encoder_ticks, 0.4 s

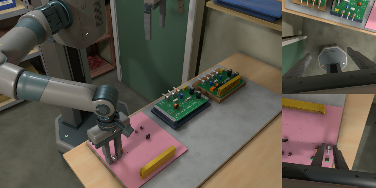R joints 107 69 -118 95 -85 78 46, 566 -528 41, 0 0 -100, -38 -93 0, 29. L joints 109 17 -82 109 -68 96 -85, 472 -2 265, 0 0 -100, 0 -100 0, 128. Torso joints 597. Base. Camera 910 -940 753, -37 67 -64, 88 47 -2
3264,2832,710,3125,1081,2935,2570,29,3293,2242,1114,3289,1274,3144,1077,128,597,0,0,2048

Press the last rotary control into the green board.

3258,2831,709,3124,1079,2928,2571,29,3293,2242,1114,3290,1275,3144,1077,128,597,0,0,2048
